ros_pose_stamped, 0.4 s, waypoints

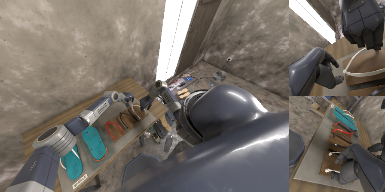R 394 -269 905, 0 4 -100, 10 99 4, 13, tips 15 27 124, 15 66 125, 6 44 74, -10 40 66, -22 39 59. L 514 -204 918, 1 -4 -100, -31 95 -4, 12, tips 15 -27 124, 15 -66 125, 6 -44 74, -10 -40 66, -22 -39 60. Base. Camera 95 -45 1575, 50 -35 -79, -58 -82 0
right_pose: {position: {x: 0.3942, y: -0.2690, z: 0.9053}, orientation: {x: 0.052, y: 0.998, z: 0.022, w: 0.001}}
right_gripper: {position: 0.0127}
right_thumb: {thumb_x: 0.0151, thumb_y: 0.0271, thumb_z: 0.1243}
right_index: {index_x: 0.0150, index_y: 0.0657, index_z: 0.1252}
right_middle: {middle_x: 0.0062, middle_y: 0.0438, middle_z: 0.0744}
right_ring: {ring_x: -0.0099, ring_y: 0.0400, ring_z: 0.0663}
right_little: {little_x: -0.0215, little_y: 0.0390, little_z: 0.0595}
left_pose: {position: {x: 0.5139, y: -0.2045, z: 0.9182}, orientation: {x: -0.159, y: 0.987, z: -0.022, w: 0.000}}
left_gripper: {position: 0.0124}
left_thumb: {thumb_x: 0.0151, thumb_y: -0.0271, thumb_z: 0.1243}
left_index: {index_x: 0.0152, index_y: -0.0655, index_z: 0.1252}
left_middle: {middle_x: 0.0062, middle_y: -0.0435, middle_z: 0.0742}
left_ring: {ring_x: -0.0100, ring_y: -0.0402, ring_z: 0.0662}
left_little: {little_x: -0.0216, little_y: -0.0387, little_z: 0.0600}
base: {forward: 0.0000, left: 0.0000, turn_left: 0.000}

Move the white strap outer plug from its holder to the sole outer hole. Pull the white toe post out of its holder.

right_pose: {position: {x: 0.3959, y: -0.2667, z: 0.9007}, orientation: {x: 0.033, y: 0.999, z: 0.021, w: 0.002}}
right_gripper: {position: 0.0130}
right_thumb: {thumb_x: 0.0152, thumb_y: 0.0269, thumb_z: 0.1243}
right_index: {index_x: 0.0147, index_y: 0.0663, index_z: 0.1253}
right_middle: {middle_x: 0.0066, middle_y: 0.0436, middle_z: 0.0743}
right_ring: {ring_x: -0.0100, ring_y: 0.0405, ring_z: 0.0661}
right_little: {little_x: -0.0213, little_y: 0.0389, little_z: 0.0598}
left_pose: {position: {x: 0.5150, y: -0.2077, z: 0.9121}, orientation: {x: -0.140, y: 0.990, z: -0.024, w: 0.003}}
left_gripper: {position: 0.0128}
left_thumb: {thumb_x: 0.0152, thumb_y: -0.0269, thumb_z: 0.1243}
left_index: {index_x: 0.0153, index_y: -0.0662, index_z: 0.1252}
left_middle: {middle_x: 0.0061, middle_y: -0.0433, middle_z: 0.0745}
left_ring: {ring_x: -0.0100, ring_y: -0.0403, ring_z: 0.0665}
left_little: {little_x: -0.0213, little_y: -0.0385, little_z: 0.0598}
base: {forward: -0.0006, left: 0.0005, turn_left: 0.000}
